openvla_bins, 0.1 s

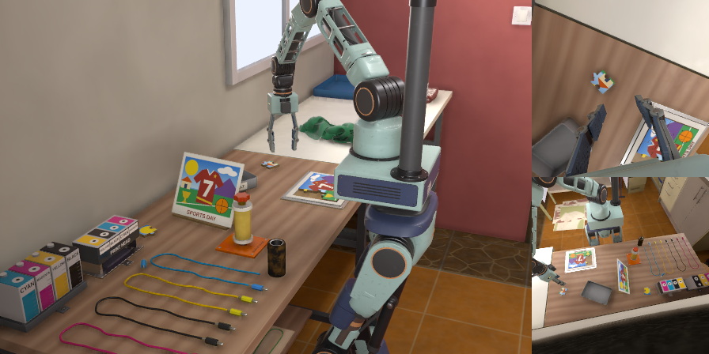R 60 -112 2146, 2 93 37, 98 -10 19, 65. Base. Camera 795, -1 -93 -37

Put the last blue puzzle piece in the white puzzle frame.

121 132 134 127 109 119 121 128 128 128
